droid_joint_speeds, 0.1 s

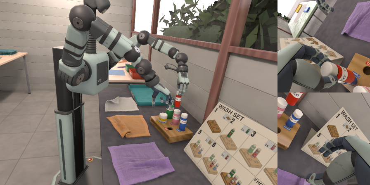R joints 158 21 16 116 13 -9 -27, 514 -177 254, 1 0 -100, 94 33 1, 49, tips 13 8 105, 20 70 105, 6 70 105, -8 34 55. L joints 132 2 16 70 -27 -42 -41, 590 27 260, 0 0 -100, -35 94 0, 22, tips 13 -20 104, 21 -55 105, 6 -54 105, -9 -36 47. Torso joints 717. Base. Camera 586 -918 578, -22 91 -34, 96 27 8

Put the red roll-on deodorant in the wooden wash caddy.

[0.01, 0.00, 0.00, 0.01, 0.00, 0.00, 0.00, 0.39, 0.000, 0.000, 0.000, 0.000, 0.000, 0.000, 0.000, 0.000, 0.000, 0.000, 0.000, 0.000, -0.25, -0.22, -0.04, 0.15, -0.05, 0.37, -0.23, 0.91, 0.000, 0.000, 0.000, 0.000, 0.000, 0.000, 0.000, 0.000, 0.000, 0.000, 0.000, 0.000, 0.000, 0.000, 0.000, 0.00]
